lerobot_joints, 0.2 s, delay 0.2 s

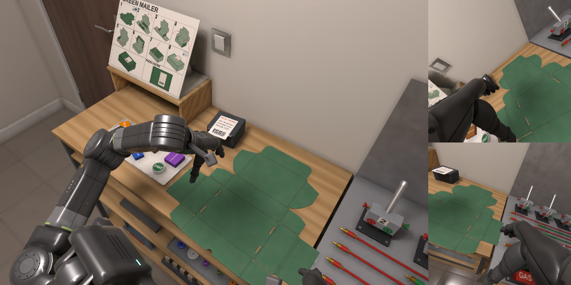R joints 93 76 -41 132 90 -87 65, 424 -248 951, 0 32 -95, 100 -6 -2, 96, tips 15 -12 123, 21 106 124, 4 106 125, -13 107 122, -28 104 102. L joints 118 25 -56 99 70 -115 63, 526 91 1053, 0 0 -100, -100 0 0, 96, tips 15 12 123, 21 -106 124, 4 -106 125, -13 -107 122, -28 -104 102. Torso joints 125. Base. Camera 142 -248 1686, 53 44 -73, 63 -77 0
{"right_j1.pos": 93.1, "right_j2.pos": 76.3, "right_j3.pos": -41.2, "right_j4.pos": 132.5, "right_j5.pos": 90.1, "right_j6.pos": -86.8, "right_j7.pos": 65.4, "right_grip.pos": 100, "right_thumb_x.pos": 14.9, "right_thumb_y.pos": -12.0, "right_thumb_z.pos": 123.1, "right_index_x.pos": 21.1, "right_index_y.pos": 105.7, "right_index_z.pos": 124.2, "right_middle_x.pos": 3.9, "right_middle_y.pos": 106.3, "right_middle_z.pos": 125.3, "right_ring_x.pos": -12.5, "right_ring_y.pos": 106.7, "right_ring_z.pos": 121.6, "right_little_x.pos": -28.2, "right_little_y.pos": 104.4, "right_little_z.pos": 102.2, "left_j1.pos": 117.9, "left_j2.pos": 24.6, "left_j3.pos": -55.6, "left_j4.pos": 98.6, "left_j5.pos": 69.9, "left_j6.pos": -115.3, "left_j7.pos": 62.8, "left_grip.pos": 100, "left_thumb_x.pos": 15.0, "left_thumb_y.pos": 12.0, "left_thumb_z.pos": 123.1, "left_index_x.pos": 21.1, "left_index_y.pos": -105.7, "left_index_z.pos": 124.2, "left_middle_x.pos": 4.0, "left_middle_y.pos": -106.2, "left_middle_z.pos": 125.3, "left_ring_x.pos": -12.5, "left_ring_y.pos": -106.9, "left_ring_z.pos": 121.5, "left_little_x.pos": -28.2, "left_little_y.pos": -104.4, "left_little_z.pos": 102.2, "t1.pos": 124.6, "forward.pos": 0.0, "left.pos": 0.0, "turn_left.pos": 0.0}

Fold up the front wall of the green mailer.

{"right_j1.pos": 109.9, "right_j2.pos": 63.5, "right_j3.pos": -58.5, "right_j4.pos": 136.3, "right_j5.pos": 83.0, "right_j6.pos": -90.2, "right_j7.pos": 72.0, "right_grip.pos": 100, "right_thumb_x.pos": 14.9, "right_thumb_y.pos": -12.0, "right_thumb_z.pos": 123.1, "right_index_x.pos": 21.1, "right_index_y.pos": 105.6, "right_index_z.pos": 124.3, "right_middle_x.pos": 3.9, "right_middle_y.pos": 106.3, "right_middle_z.pos": 125.3, "right_ring_x.pos": -12.6, "right_ring_y.pos": 106.7, "right_ring_z.pos": 121.6, "right_little_x.pos": -28.2, "right_little_y.pos": 104.3, "right_little_z.pos": 102.2, "left_j1.pos": 118.0, "left_j2.pos": 24.5, "left_j3.pos": -55.6, "left_j4.pos": 98.6, "left_j5.pos": 69.9, "left_j6.pos": -115.4, "left_j7.pos": 62.8, "left_grip.pos": 100, "left_thumb_x.pos": 15.0, "left_thumb_y.pos": 12.0, "left_thumb_z.pos": 123.1, "left_index_x.pos": 21.1, "left_index_y.pos": -105.7, "left_index_z.pos": 124.2, "left_middle_x.pos": 4.0, "left_middle_y.pos": -106.2, "left_middle_z.pos": 125.3, "left_ring_x.pos": -12.5, "left_ring_y.pos": -106.9, "left_ring_z.pos": 121.5, "left_little_x.pos": -28.2, "left_little_y.pos": -104.4, "left_little_z.pos": 102.2, "t1.pos": 124.0, "forward.pos": -0.1, "left.pos": 0.1, "turn_left.pos": 0.0}
